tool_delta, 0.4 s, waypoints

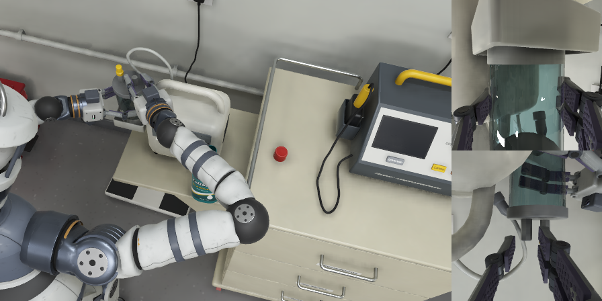R -156 846 684, -45 28 85, -88 0 -47, 30. L -181 967 712, 93 17 32, -32 0 95, 77. Camera 1132, 8 86 50, 100 -9 0

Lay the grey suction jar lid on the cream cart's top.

R500500516500500501470 L500500500500500500483
